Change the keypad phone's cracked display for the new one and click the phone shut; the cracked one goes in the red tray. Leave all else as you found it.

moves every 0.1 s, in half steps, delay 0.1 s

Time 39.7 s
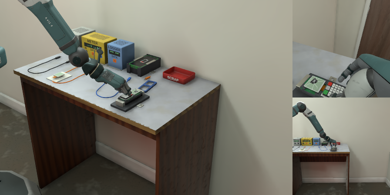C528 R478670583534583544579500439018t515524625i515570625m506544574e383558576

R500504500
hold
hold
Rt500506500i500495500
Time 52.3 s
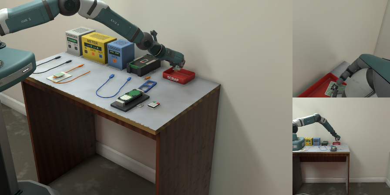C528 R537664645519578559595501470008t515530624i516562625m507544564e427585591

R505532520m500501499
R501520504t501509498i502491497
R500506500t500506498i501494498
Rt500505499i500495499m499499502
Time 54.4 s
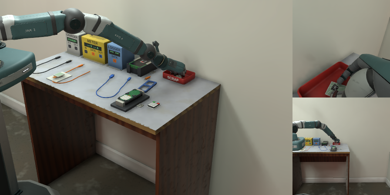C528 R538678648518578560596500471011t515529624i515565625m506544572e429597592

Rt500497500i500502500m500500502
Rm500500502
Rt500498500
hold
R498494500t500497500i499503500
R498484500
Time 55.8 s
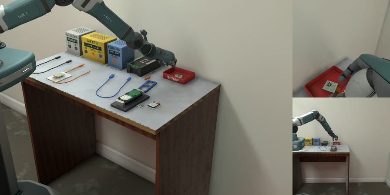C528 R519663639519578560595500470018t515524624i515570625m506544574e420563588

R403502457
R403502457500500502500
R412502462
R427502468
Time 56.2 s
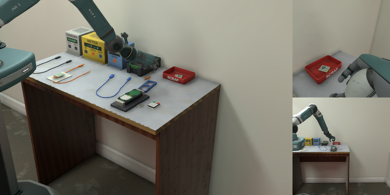C528 R499663629519578560595500469018t515524624i515570625m506544574e412551585

R453502480500500500500
R479502493
hold
hold
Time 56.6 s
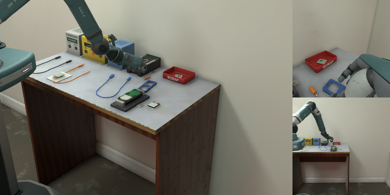C528 R491663626520577560595500469018t515524624i515570625m506544574e410549584

hold
hold
hold
B496500499
B489500496
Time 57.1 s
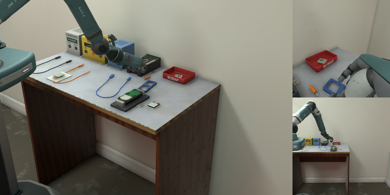C528 R490663626519578560595500469018t515524624i515570625m506544574e410549584

R498498500 B482500493
B475500489
B467500487
B460501484
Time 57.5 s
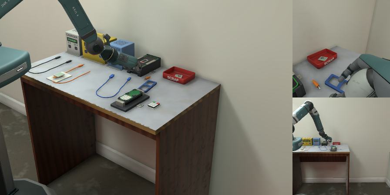C528 R482663626521578560594500467018t515524624i515570625m506544574e401549587

B455501482
B449501481
B444501480
R498498500 B439501477
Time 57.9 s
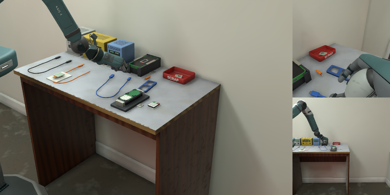C528 R466663627524578558592500461018t515524624i515570625m506544574e382549592

B436502476
R500500498 B433502474
B431502475
B429502475
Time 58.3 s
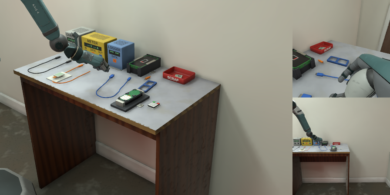C528 R447663629528578556589500455018t515524624i515570625m506544574e364549599

B428502475
B428502475
B430502475
B431502475
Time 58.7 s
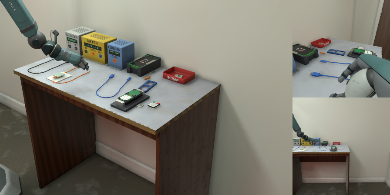C528 R421663635533578553585500447018t515524624i515570625m506544574e333549614

B434502476
B438501478
B442501479
B446501480
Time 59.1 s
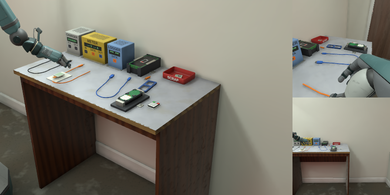C528 R401663642537578551581500441018t515524624i515570625m506544574e312549626

B451501481
R500500502 B457501485
B463501487
B470501490
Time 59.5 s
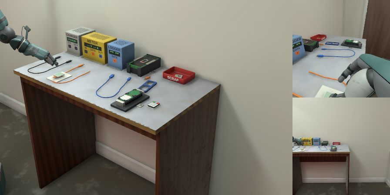C528 R387663647540578549578500437018t515524624i515570625m506544574e297549636

B478501492
R502500498 B485500495
B493500498
hold
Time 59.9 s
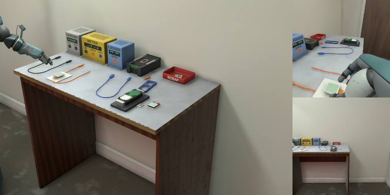C528 R382663649540578548577500436018t515524624i515570625m506544574e293549639

hold
hold
hold
hold
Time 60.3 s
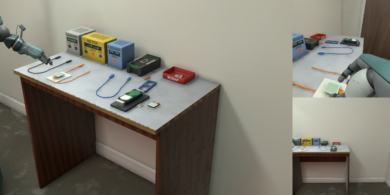C528 R383663649540578548577500436018t515524624i515570625m506544574e292549639

R502500498
R505500491
R510502483498502502500
R516514472498504502500
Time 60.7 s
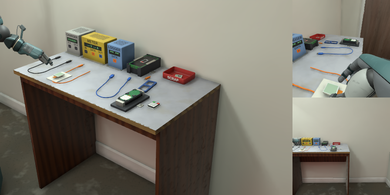C528 R383663648540578548577500436018t515524624i515570625m506544574e293549639

R521526465496504503500
R515536474
R507536491
R500522498
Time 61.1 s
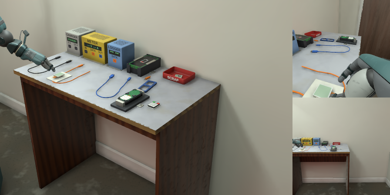C528 R387669642540579546575500434018t515524624i515570625m506544574e296553637

hold
hold
hold
R514504514500496500500
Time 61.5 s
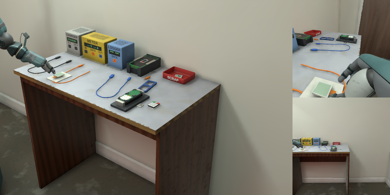C528 R387671642540579546575500434018t515524624i515570625m506544574e298555636

R528510526498494502500
R533520532498492502500
R530526530498494502500
R517522518498496500500
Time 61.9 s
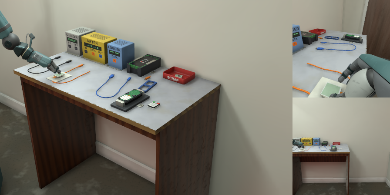C528 R392674648537580547578500438018t515524624i515570625m506544574e300559639

R507512505
R500504500
hold
hold
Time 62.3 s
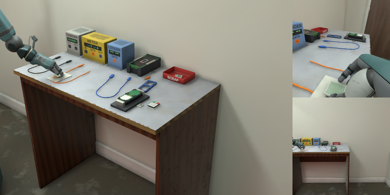C528 R394677649536581547579500439018t515524624i515570625m506544574e302562640

R500500500t500505500i500495500
hold
Rt500505500i500495500
Rt500499500i500495500
Rt500499500i500495500
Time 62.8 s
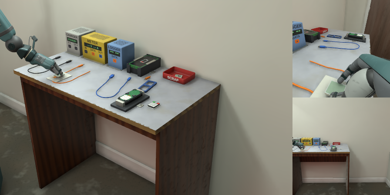C528 R394677649537581547579500439013t515527625i515566626m506544574e302562640

Ri500494500
Ri501494500
Rt500504499i500497499
Rt501508498i501494497m500500498
